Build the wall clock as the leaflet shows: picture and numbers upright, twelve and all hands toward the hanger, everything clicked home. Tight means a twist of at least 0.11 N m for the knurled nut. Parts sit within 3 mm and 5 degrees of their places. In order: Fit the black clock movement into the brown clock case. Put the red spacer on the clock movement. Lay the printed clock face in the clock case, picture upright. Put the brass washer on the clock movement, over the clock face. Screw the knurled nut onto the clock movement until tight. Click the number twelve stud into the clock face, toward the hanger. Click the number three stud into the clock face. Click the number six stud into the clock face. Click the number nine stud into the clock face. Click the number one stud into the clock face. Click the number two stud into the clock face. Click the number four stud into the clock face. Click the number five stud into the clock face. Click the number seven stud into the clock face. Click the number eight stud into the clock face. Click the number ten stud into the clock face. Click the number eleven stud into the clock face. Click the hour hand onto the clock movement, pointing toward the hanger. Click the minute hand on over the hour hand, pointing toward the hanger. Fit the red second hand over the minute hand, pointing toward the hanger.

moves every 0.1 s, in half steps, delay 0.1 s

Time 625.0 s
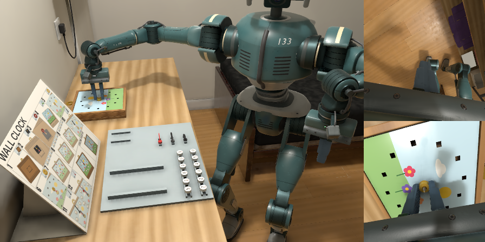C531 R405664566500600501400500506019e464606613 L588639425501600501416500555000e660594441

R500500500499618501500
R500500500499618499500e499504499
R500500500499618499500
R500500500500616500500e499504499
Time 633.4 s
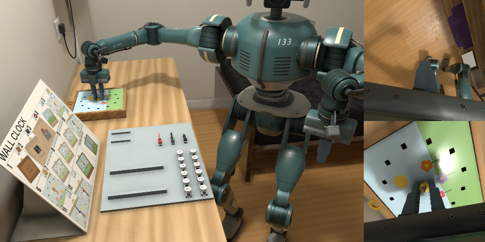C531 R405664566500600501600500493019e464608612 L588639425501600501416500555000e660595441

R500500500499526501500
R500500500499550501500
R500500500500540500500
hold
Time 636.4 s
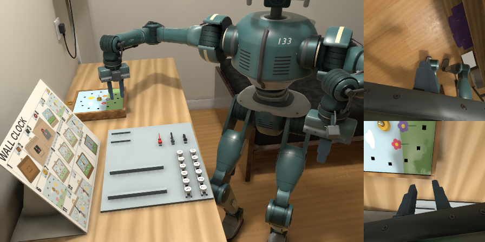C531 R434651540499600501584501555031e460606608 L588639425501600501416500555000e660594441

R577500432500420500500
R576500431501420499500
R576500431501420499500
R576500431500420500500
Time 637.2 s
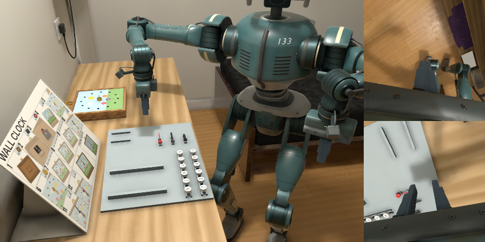C531 R466651511499600500481499598031e449592581 L588639425501600501416500555000e660594441

R577500430501420499500
R576500431501420499500
R576500431499422499500
R577502432499422499500e512476399
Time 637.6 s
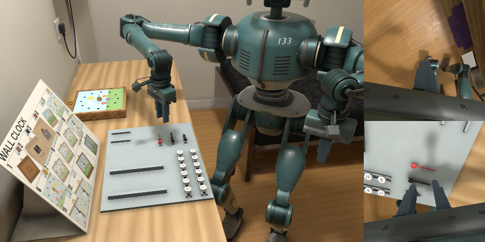C531 R480651498499600501435498576031e448587564 L588639425501600501416500555000e660594441

R576508431500420500500
R574514433501420499500
R567530440501422499500
R556544449499428499500
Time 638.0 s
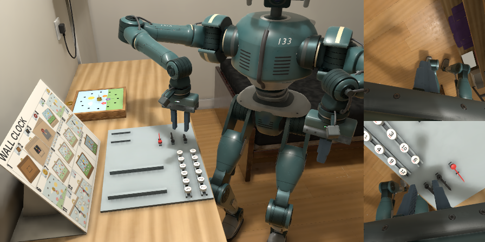C531 R498654482499600502402499521031e453585537 L588639425501600501416500555000e660594441

R536548468499446499500
R515540484499466499500
R503524494500484500500
R500510500
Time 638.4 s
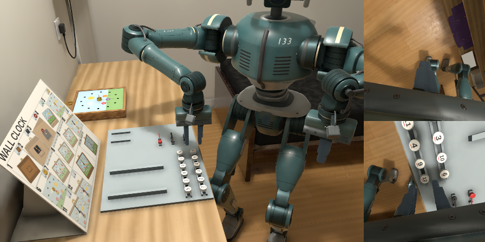C531 R504662476500600501401500486031e456589529 L588639425501600501416500555000e660594441

hold
hold
hold
hold
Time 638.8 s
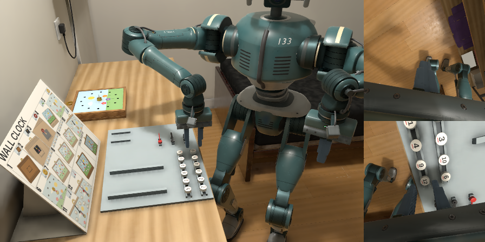C531 R504663476499600501401500485031e456589529 L588639425501600501416500555000e660594441

R497512497e500498500
R497526497499500499500
R498530496
R500526500
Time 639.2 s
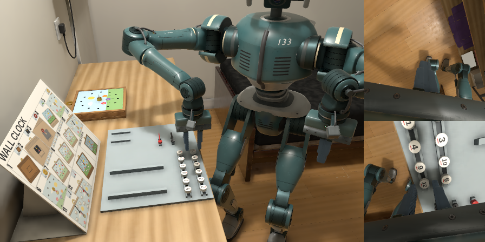C531 R504667476500600501401500485031e456590529 L588639425501600501416500555000e660595441

R500516500
hold
hold
hold
R500500500500500500469
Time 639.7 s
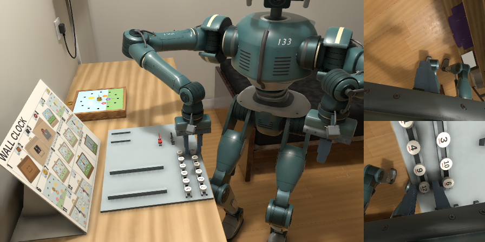C531 R504669476500600501401500485031e456591528 L588639425501600501416500555000e660595441

hold
hold
hold
hold
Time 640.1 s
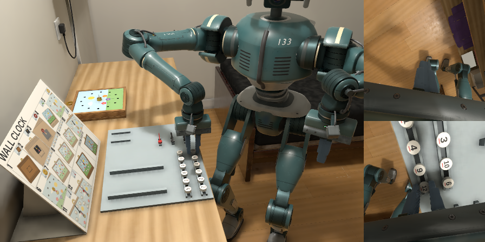C531 R504669476500600501401500485018e456591528 L588639425501600501416500555000e660595441

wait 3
R500482500
R497462503
R486440512
R468428525
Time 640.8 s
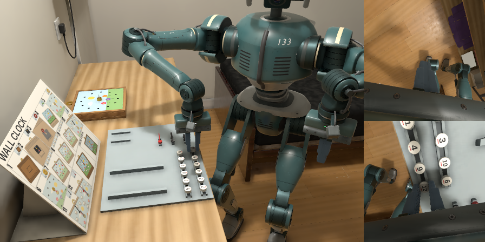C531 R504664476500600501401500485018e455588531 L588639425501600501416500555000e660595441

R436434547
R409452568e464488617
R392474580e469504633
R387490583e479518637
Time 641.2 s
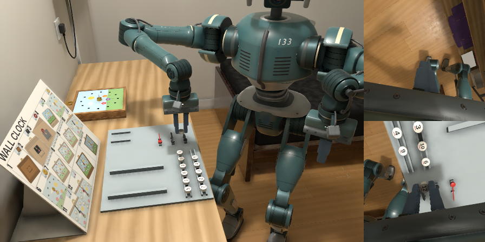C531 R492653485500600500401500485018e450585546 L588639425501600501416500555000e660594441

R387500583e491530629
R387500583e503534623
R385502584e512536616
R385502584e519536606
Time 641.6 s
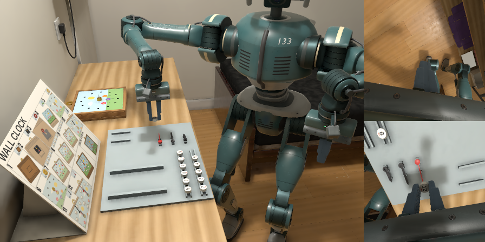C531 R465651504501600500401501485018e449593580 L588639425501600501416500555000e660594441

R385500584
R385502584
R385502584
R385502584
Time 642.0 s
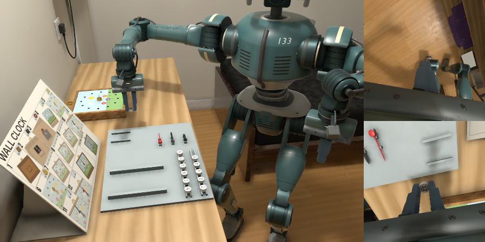C531 R442651522501600500401501485018e454599597 L588639425501600501416500555000e660594441

R385500584499500501500
R385502584
R384500583e509510511
R384502583e501506499
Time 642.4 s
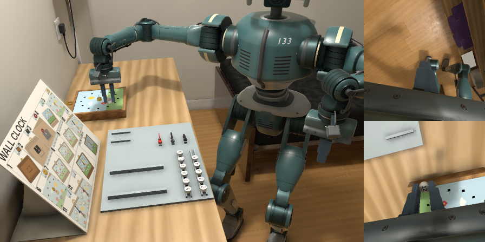C531 R419651540501600499401501485018e457602604 L588639425501600501416500555000e660594441

R385504582e494498489
R389508580e488490478
R400518571
R418528558
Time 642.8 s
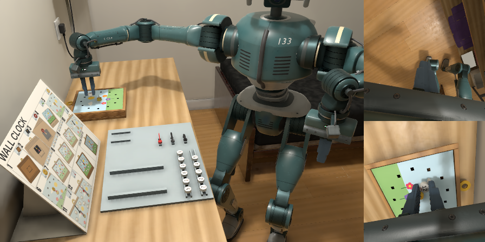C531 R396652557501600499401501486018e455601600 L588639425501600501416500555000e660594441

R447534536
R474534516
R489524506
hold
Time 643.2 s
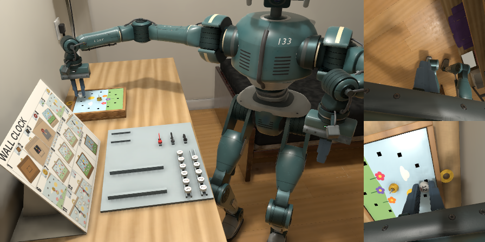C531 R386659564501600500401501485018e453600596 L588639425501600501416500555000e660594441

hold
hold
R500508500
R500514500501502501500
R500516500
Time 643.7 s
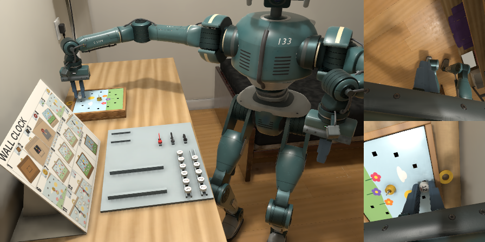C531 R386661564500600500401500486018e453600596 L588639425501600501416500555000e660594441

R500514500
R500512500
hold
R499502499
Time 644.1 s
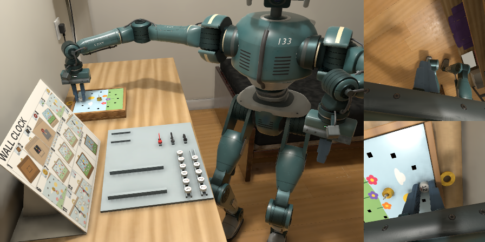C531 R386663564500600501401500486018e453600596 L588639425501600501416500555000e660594441

hold
hold
R500508500
R500514500
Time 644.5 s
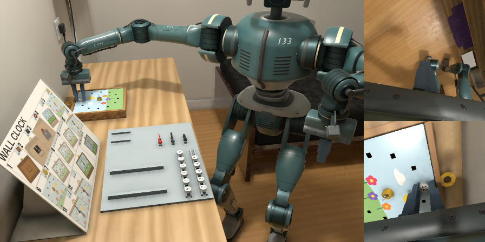C531 R386663564500600501401500486018e453600596 L588639425501600501416500555000e660594441

R500518500
R500520500
R500522500500500497500
hold
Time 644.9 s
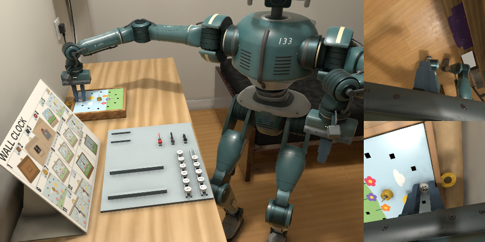C531 R386664564499600501401499486018e453600595 L589639425500600501416500555000e660594441

hold
hold
R500510500
R500504500
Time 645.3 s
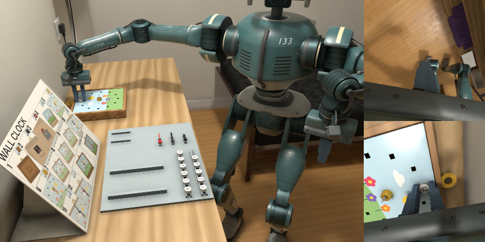C531 R386665564500600501401500486018e453600595 L589639425500600501416500555000e660594441

R500502500
R500500500
R499498499
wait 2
R500498500500500500513
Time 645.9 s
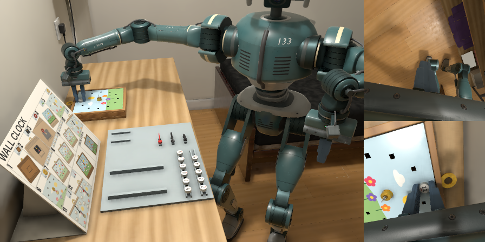C531 R386665564501600501401501486018e453600595 L588639425501600501416500555000e660594441

hold
hold
R500500500
hold
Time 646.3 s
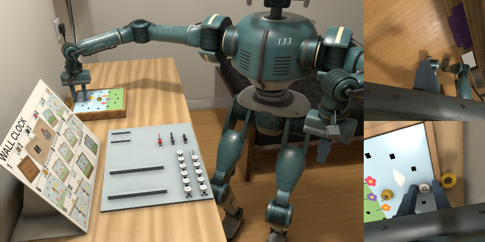C531 R386664564501600501401501486031e453600595 L588639425501600501416500555000e660594441

hold
R500484500
R503468497
R518452484
R538446465
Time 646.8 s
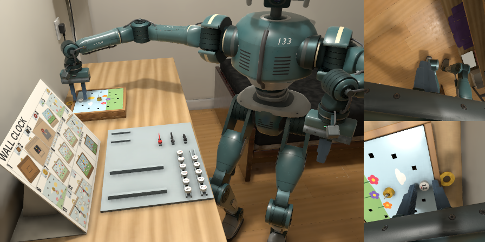C531 R387660563500600501401501486031e454600596 L588639425501600501416500555000e660594441

R562454440
R582470421
R592486411
R595494408
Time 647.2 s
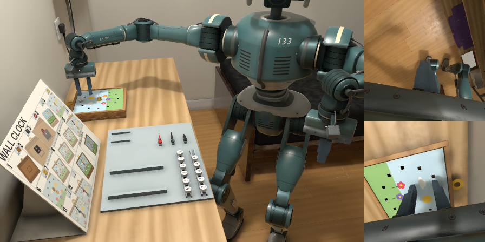C531 R400651549500600501401500486031e455600600 L588639425501600501416500555000e660594441

R596498406
R599502406501498499500
R599502406
R597502405e483482454
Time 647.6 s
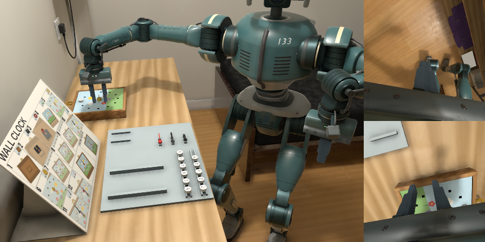C531 R420651530499600502401500486031e453599595 L588639425501600501416500555000e660594441

R596502406e480474445 Le499496501
R596500406e481472436
R596500406e481474424
R595500408e484470414
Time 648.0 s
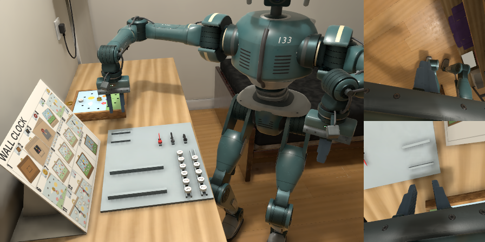C531 R440651510500600501401500485031e449593582 L588639425501600501416500555000e660595441

R596500406e488470404
R596500406e494474401
R597500408e502476392
R595500408
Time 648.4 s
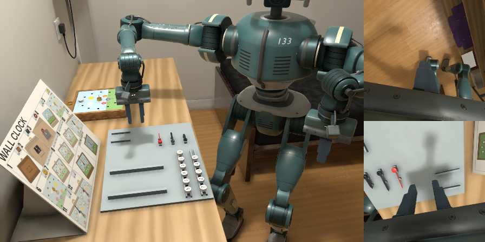C531 R461651491500600502401500486031e448587560 L588639425501600501416500555000e660594441

R596500406
R596502406
R593508409
R589518414500500500500e545496394
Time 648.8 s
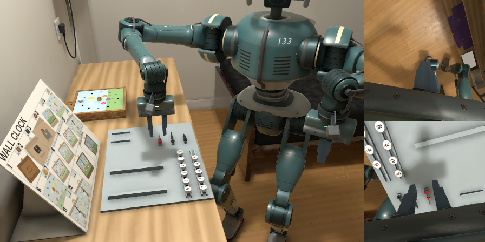C531 R481651471500600502401500486031e453585536 L588639425501600501416500555000e660594441

R575532425
R556544443
R530546468
R511540488
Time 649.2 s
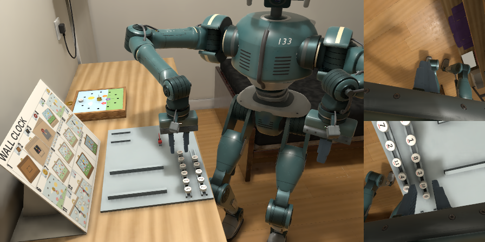C531 R495659457500600502401500485031e461588520 L588639425501600501416500555000e660594441

R501524499
hold
hold
hold
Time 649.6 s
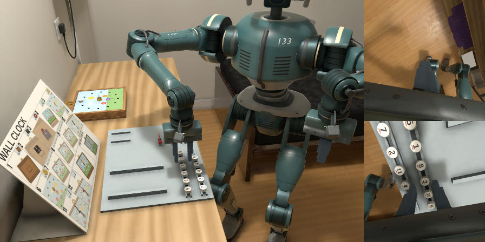C531 R496663457500600502401500486031e461589520 L588639425501600501416500555000e660594441

hold
R499514499
R499528499
R499534499
R500526500
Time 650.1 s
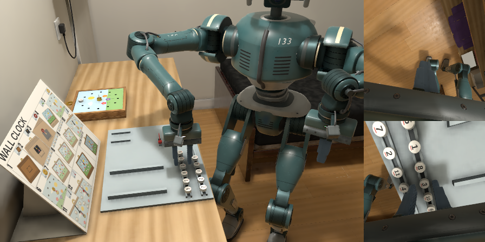C531 R495667456500600502401500486031e461592519 L588639425501600501416500555000e660595441

R500514500
hold
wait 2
R500500500499500501469
hold
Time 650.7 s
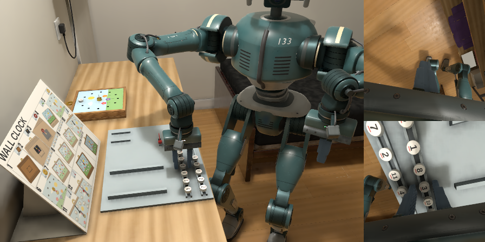C531 R495669456500600502401500485031e462593519 L588639425501600501416500555000e660595441

hold
hold
hold
hold
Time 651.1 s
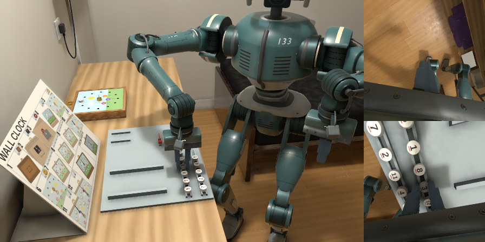C531 R495669456499600501401499485018e461593519 L588639425501600501416500555000e660595441

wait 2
R500484500
R500464503
R492440514
R476428532
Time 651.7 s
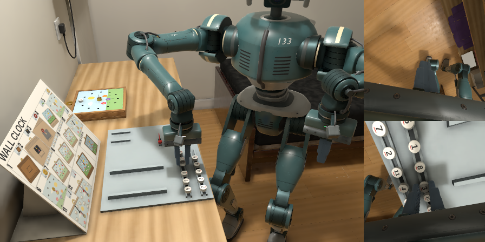C531 R495662457499600501401499485018e460589521 L588639425501600501416500555000e660595441

R455434562
R435452590e454474602
R423472606
R420488612
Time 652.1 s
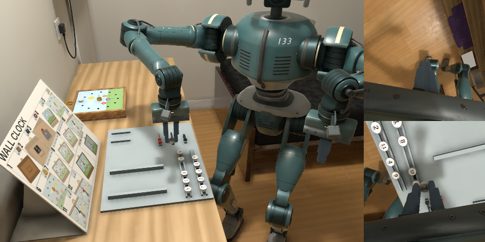C531 R483651474499600500401499485018e452584541 L588639425501600501416500555000e660594441

R419500613
R419502613
R417502614
R417502614
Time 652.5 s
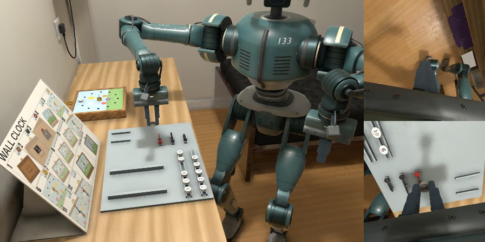C531 R466651498499600500401500485018e447590570 L588639425501600501416500555000e661594441

R417502612
R417502612
R417500614
R417500614
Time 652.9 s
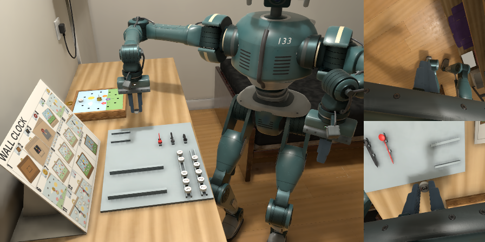C531 R449651521500600500401500485018e453599596 L588639425501600501416500555000e661594441

R417502614e549546585
R416502613e548544572
R416502613e544536558
R416502616e540530545
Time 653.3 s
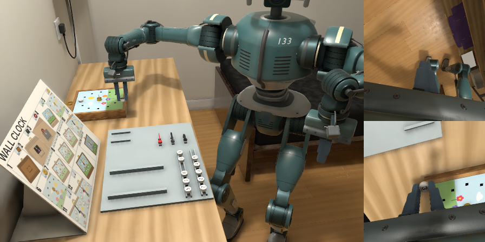C531 R434651542500600500401500485018e461606609 L588639425501600501416500555000e661594441

R416502616
R416502613
R417506614e519510518
R419510610
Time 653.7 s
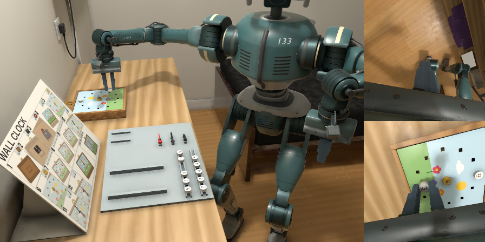C531 R415651568500600501401500486018e469611618 L588639425501600501416500555000e660594441

R428520597
R442528580
R462534552
R480534525e497504497
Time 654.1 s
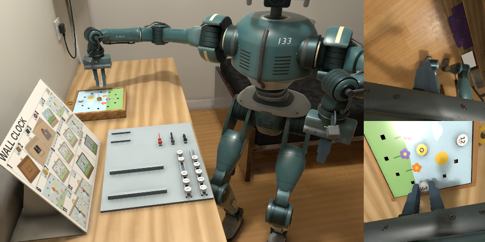C531 R404657585500600501401500486018e470610619 L588639425501600501416500555000e660594441

R492522509
hold
hold
hold
R499508499
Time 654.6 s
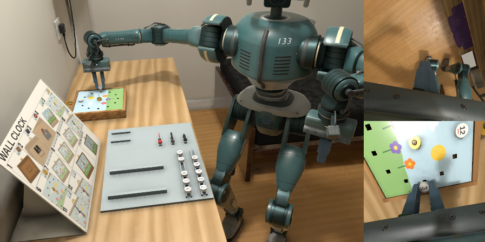C531 R403659586499600501401500485018e470611618 L588639425501600501416500555000e660594441

R499516499
R499516499
R499512499
R500510500
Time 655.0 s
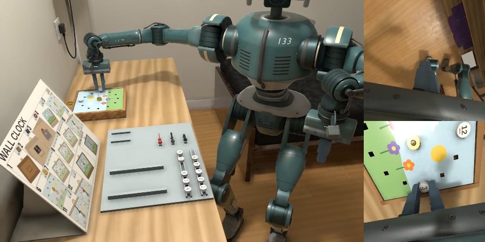C531 R403662586500600501401500486018e470611618 L588639425501600501416500555000e660594441

R500506500
R500504500
hold
hold
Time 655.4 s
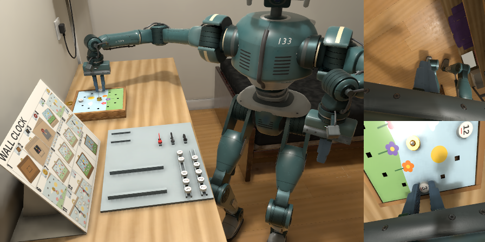C531 R403663586500600501401500486018e470611618 L588639425501600501416500555000e660594441

hold
R500506500
R500512500
R500516500
R500520500500502500500
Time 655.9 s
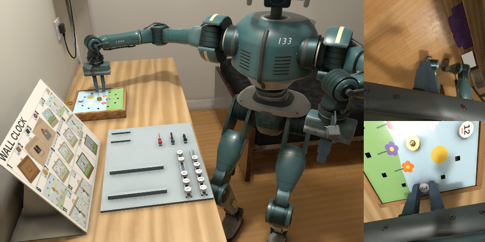C531 R403664586499600501401499486018e470611618 L588639425500600501416500555000e660594441

R500522500
hold
hold
hold
R499510501
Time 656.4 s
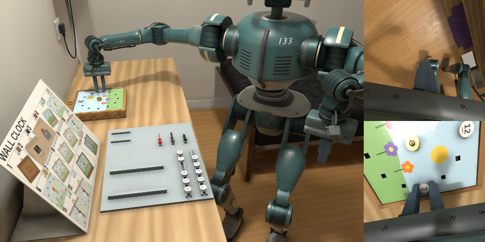C531 R403664586499600502401499486018e470611618 L589639425500600501416500555000e660594441

R500504500
R500500500
R500498500
hold
hold
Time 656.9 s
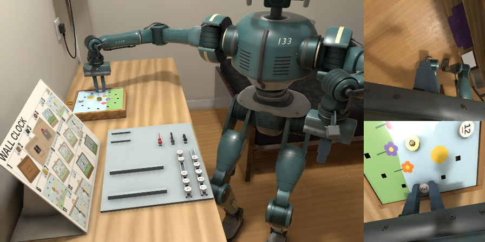C531 R403664586499600501401499486018e470611619 L588639425501600501416500555000e660594441

R500498500500500500513
hold
hold
hold
hold
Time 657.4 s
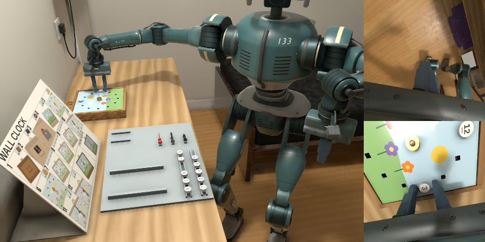C531 R403664586499600501401499486031e470611619 L588639425501600501416500555000e660594441

hold
R500484500e497504497
R503466497e497504497
R518452478e501500501
R537448455e503500503
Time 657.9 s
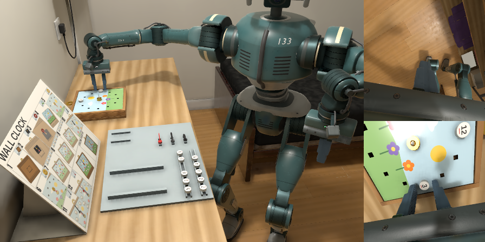C531 R403659585499600501401499486031e470611619 L588639425501600501416500555000e660594441

R559458429e501502501
R575472408e499502499
R584486398e493496493
R586496394e485492486
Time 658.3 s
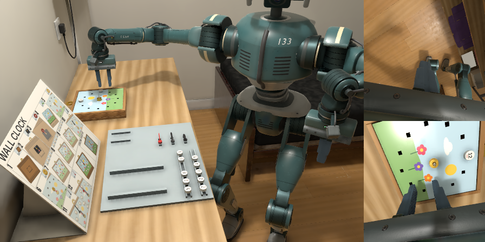C531 R416651569498600502401499486031e470611618 L588639425501600501416500555000e660595441

R587500392e478490479
R587500392500498497500e468486467
R587500392
R587502392
